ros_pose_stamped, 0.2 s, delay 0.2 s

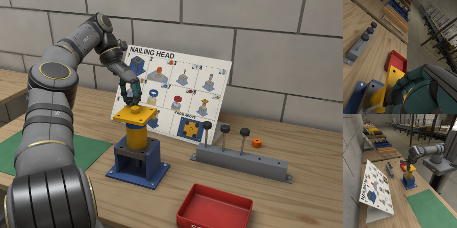R 527 145 219, 0 0 -100, -37 -93 0, 23, tips 13 21 105, 20 57 106, 5 57 106. Base. Camera -174 -268 605, 82 33 -47, 38 -92 0
pose: {position: {x: 0.5271, y: 0.1447, z: 0.2192}, orientation: {x: -0.982, y: 0.188, z: 0.000, w: 0.001}}
gripper: {position: 0.0232}
thumb: {thumb_x: 0.0126, thumb_y: 0.0210, thumb_z: 0.1049}
index: {index_x: 0.0203, index_y: 0.0570, index_z: 0.1058}
middle: {middle_x: 0.0050, middle_y: 0.0566, middle_z: 0.1058}
base: {forward: 0.0000, left: 0.0000, turn_left: 0.000}

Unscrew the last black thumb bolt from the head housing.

pose: {position: {x: 0.5272, y: 0.1450, z: 0.2183}, orientation: {x: -0.982, y: 0.189, z: -0.001, w: -0.002}}
gripper: {position: 0.0043}
thumb: {thumb_x: 0.0166, thumb_y: 0.0554, thumb_z: 0.0888}
index: {index_x: 0.0175, index_y: 0.0383, index_z: 0.0988}
middle: {middle_x: 0.0041, middle_y: 0.0399, middle_z: 0.0977}
